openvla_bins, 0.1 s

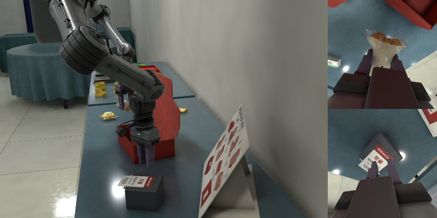R -58 177 1277, 6 95 31, 71 18 -68, 26. L -190 -14 1937, 5 95 30, -76 23 -61, 48. Base. Camera 1479, -4 -95 -30

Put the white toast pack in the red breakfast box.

128 128 128 128 128 128 71 134 133 111 128 134 130 125 128 128 128
